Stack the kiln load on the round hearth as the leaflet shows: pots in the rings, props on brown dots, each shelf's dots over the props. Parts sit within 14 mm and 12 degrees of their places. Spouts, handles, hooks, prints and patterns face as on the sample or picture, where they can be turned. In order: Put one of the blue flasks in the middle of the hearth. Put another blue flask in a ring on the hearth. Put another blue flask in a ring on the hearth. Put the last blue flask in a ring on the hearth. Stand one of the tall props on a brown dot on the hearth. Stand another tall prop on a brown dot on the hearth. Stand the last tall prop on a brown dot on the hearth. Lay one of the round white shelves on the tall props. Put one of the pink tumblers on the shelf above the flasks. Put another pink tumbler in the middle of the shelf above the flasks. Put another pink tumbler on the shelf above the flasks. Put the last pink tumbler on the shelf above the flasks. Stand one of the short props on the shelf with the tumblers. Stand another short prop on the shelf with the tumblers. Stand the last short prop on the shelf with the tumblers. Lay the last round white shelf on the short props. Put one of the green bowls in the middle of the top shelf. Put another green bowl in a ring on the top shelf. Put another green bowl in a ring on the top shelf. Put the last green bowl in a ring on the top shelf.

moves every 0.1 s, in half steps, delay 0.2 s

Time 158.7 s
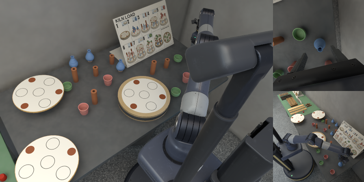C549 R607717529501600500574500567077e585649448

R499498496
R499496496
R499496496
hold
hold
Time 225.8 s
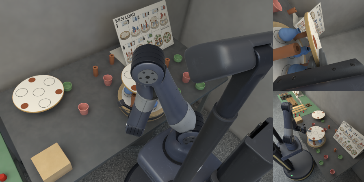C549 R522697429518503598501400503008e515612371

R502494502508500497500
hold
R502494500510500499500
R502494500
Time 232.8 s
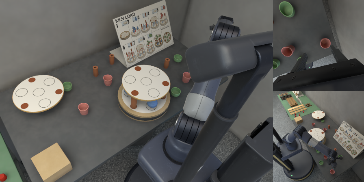C549 R624709503506599508584491554076e591624427

R512542502
R504518499
R500504498500500498500
hold
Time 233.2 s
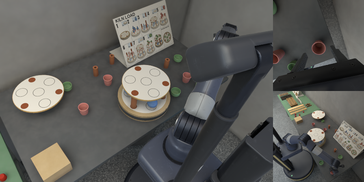C549 R633725506500600500586500551076e598636435

hold
hold
hold
R498498498
R497500496
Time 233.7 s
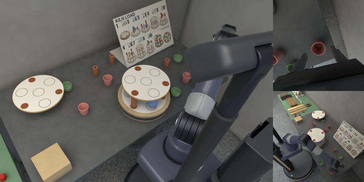C549 R633725506500600500586500551076e598637436

hold
R498498498
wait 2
R500522498
R500542498500500500489
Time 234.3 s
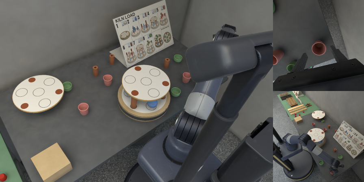C549 R633725506500600500586500551076e598636435

R500544498
R500530500
R500516500
R498504498
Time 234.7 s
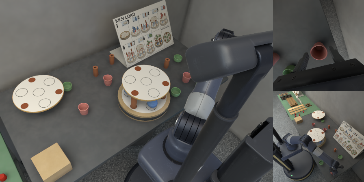C549 R633733506500600500586500551065e599639437

R498498498
R500498498500500500482
R500498500
hold
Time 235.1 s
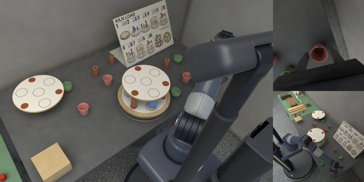C549 R633735506500600500586500551063e599640438

hold
R500496498
R500484498502500500495
R496468497
R478446489500500500500
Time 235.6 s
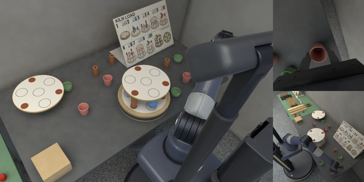C549 R633735506500600500586500551050e599640438

R459432479
R439430470
R427434463
R418440460
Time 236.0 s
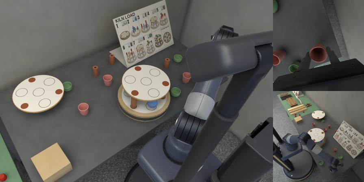C549 R629724504500600500586499551050e595632434

R414446459
R412452457
R411456455
R411460455
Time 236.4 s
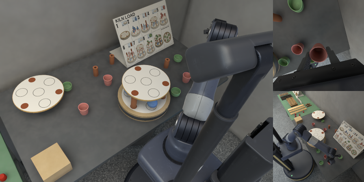C549 R611712496501600501586499551050e585618423

R409460456
R409462456
R409464456
R407466456
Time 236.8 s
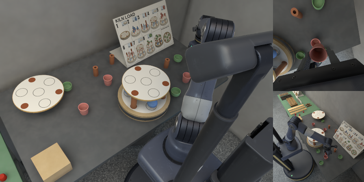C549 R591703487501600501586499551050e575608412

R407468456
R407472454
R407474454
R407476456
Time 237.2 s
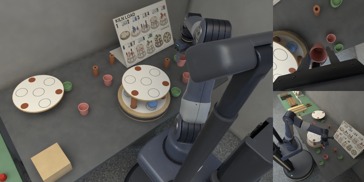C549 R571695477501600501586499551050e567602400

R407480456
R412490459
R423498464
R446506475
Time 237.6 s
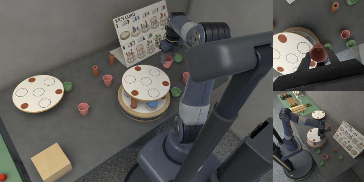C549 R550690467501600501586499551050e562599390

R474512485
R491510495
hold
hold
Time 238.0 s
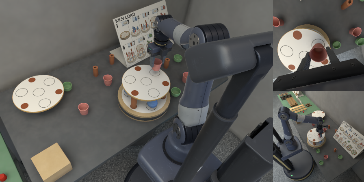C549 R538691461500600500586499551050e560599387

hold
hold
hold
R502500502
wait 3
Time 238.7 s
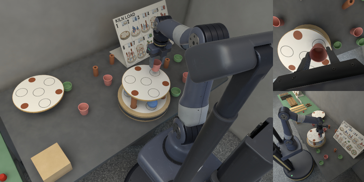C549 R538692461500600500586500551050e559599387

R500508498
R500518498
R500522500
R502520500
R502514500
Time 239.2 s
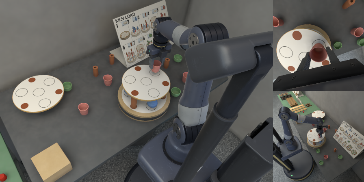C549 R538694461500600500586500551050e559599388

R500508500500500500519
R500504500
hold
hold
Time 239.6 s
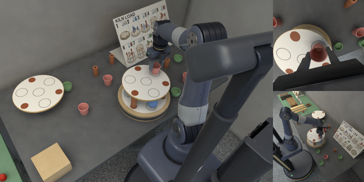C549 R538698461500600500586500551052e559600390

R502496498
R502482498
R504464501500502500506
R526450513500504500500
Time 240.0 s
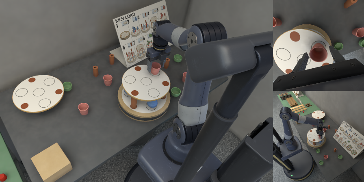C549 R538698461500600500586500551069e559600390

R550446524500508500500
R575464532500514500500
R590490539500516500500
R595510544500518500500
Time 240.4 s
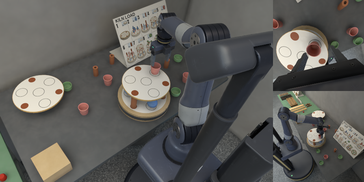C549 R543688464500600500588500548075e561599387

R595522544500518500500
R590534541500516500500
R586544539502516498500
R581556536502518498500
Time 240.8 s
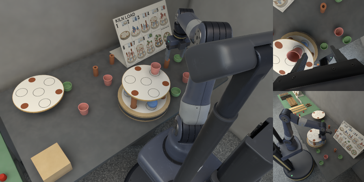C549 R563689473499600500593500536075e565601394

R573566533500516498500
R562576528500516500500
R552586523502516500500
R536590515502514498500
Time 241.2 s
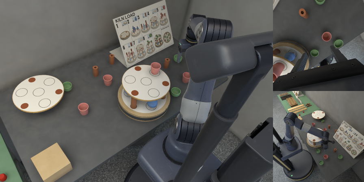C549 R579699480500600500597500525075e571605406

R523588509500512498500
R511564505500508500500
R504542501502504500500
R500518500
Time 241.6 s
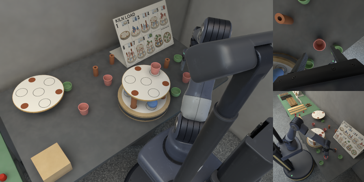C549 R590720485500600500599500514075e576612418

hold
R500498498
hold
hold
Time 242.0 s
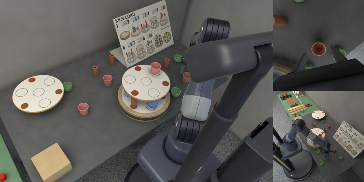C549 R591726485500600500599500512075e576615421

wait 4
R498522498
R498542498500500500489
R500544498
R500532498
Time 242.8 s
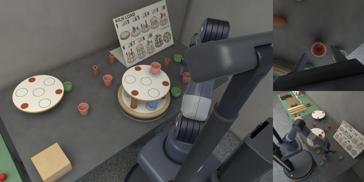C549 R590729485500600500599500512075e577615422

R500516498
hold
hold
R500498500500500500483
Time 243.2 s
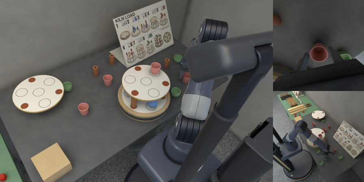C549 R590735485500600500599500512064e577618425

hold
hold
hold
R500496500500500500494
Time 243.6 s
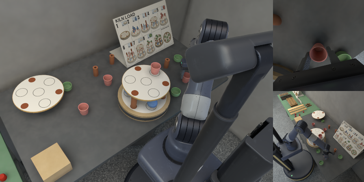C549 R590735485500600500599500512051e577618425

R500486500
R500470498
R495444495
R489420491
R478406485
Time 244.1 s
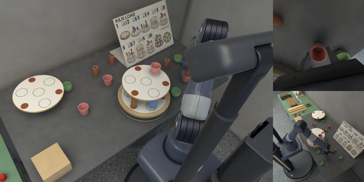C549 R590732485500600500599500512050e577617424

R469404480
R458406473
R451412468
R445418463
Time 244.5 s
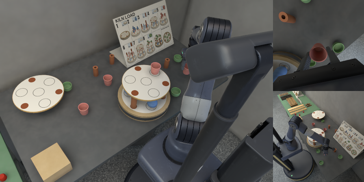C549 R586713482500600501599499512050e573609412

R440422460
R434428456
R429434455
R427440455
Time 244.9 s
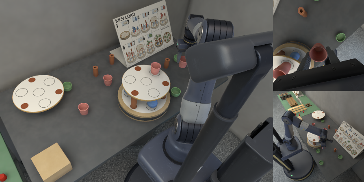C549 R574694474501600501599499512050e568602397

R425446451
R420454448
R418462448
R414474447
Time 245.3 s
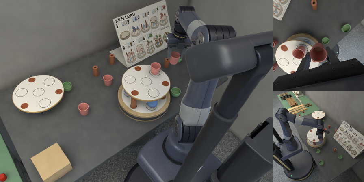C549 R558681464501600501599499512050e564598384

R414490445
R418516446
R423540454
R445560467
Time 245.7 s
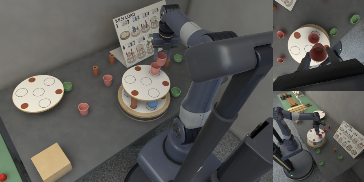C549 R539675452501600501599499512050e563597374

R467570480
R485558492
R496538499
R500518500
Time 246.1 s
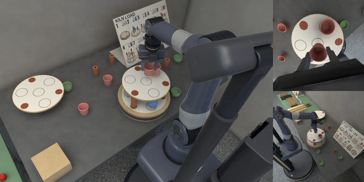C549 R527685445501600500599499512050e562597375

hold
hold
hold
hold
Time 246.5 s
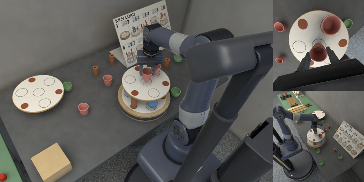C549 R526692444500600500599500512050e561597377

hold
R502500502
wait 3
R502508500
R502518500
R500522500
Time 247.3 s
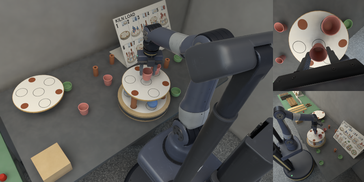C549 R526692445500600500599500512050e561597377

R500520500
R502514500
R502508500500500500519
hold
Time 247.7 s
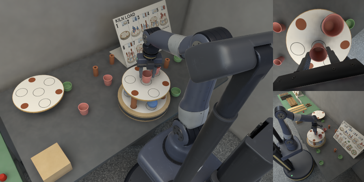C549 R526697445500600500599500512050e560598379

hold
hold
R500496500
R500482500
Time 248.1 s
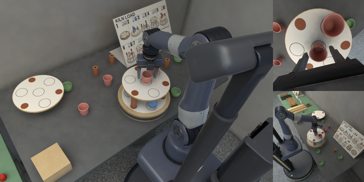C549 R526698445500600500599500512069e559598379

R498466500500500500506
R477450511500494500500
R453446526500486500500
R430466537500480500500
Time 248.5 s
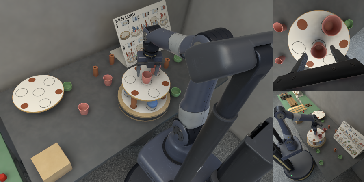C549 R525692445500600500599500512075e560597378

R415492546500476500500
R408510549500474500500
R412522548500474502500
R413534546500474502500
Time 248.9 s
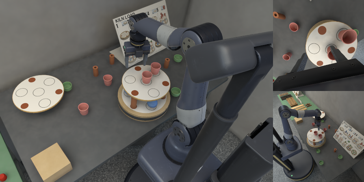C549 R509687454501600501596499528075e554599386

R417544545500476500500
R423556541500476500500
R430566537500474502500
R442576532500474502500
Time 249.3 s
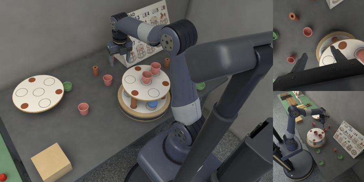C549 R490695464501600500589499546075e540606400

R453584526500476502500
R466588519502478502500
R480586513502482502500
R491568505500488502500
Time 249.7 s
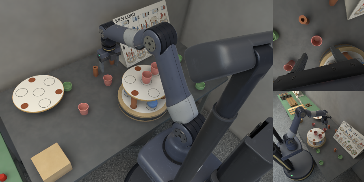C549 R478710470501600500580500560075e528617411

R498542500
R502518500
hold
hold
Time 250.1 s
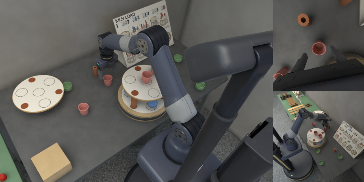C549 R475725472500600500574500568075e523624417

hold
hold
hold
R502496498
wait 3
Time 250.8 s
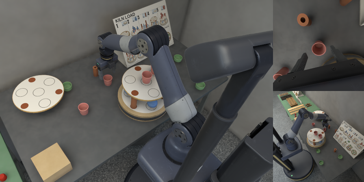C549 R475725472500600500574500567075e523624417

R502522498
R502542498500498500489
R502544500
R502532500
R504516499
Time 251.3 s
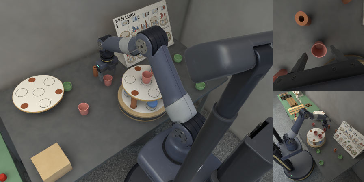C549 R475729472500600500574500567075e521626418

hold
R502498498
R502498498500500500483
hold
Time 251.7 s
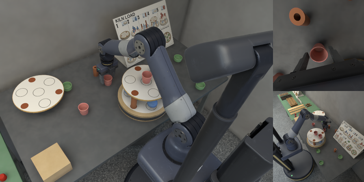C549 R475735472500600500573500568064e520628420

hold
hold
R500498500500500500493
hold
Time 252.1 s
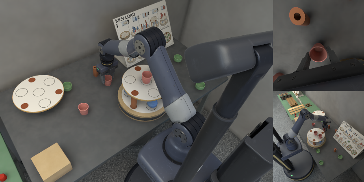C549 R475735472500600500573500568051e520628419

R502496500
R502484498
R502466498
R502436498
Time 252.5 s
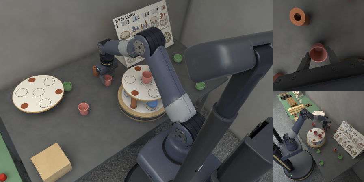C549 R475735472500600500573500568050e520628419

R504412497
R509398493
R519392487
R533398475
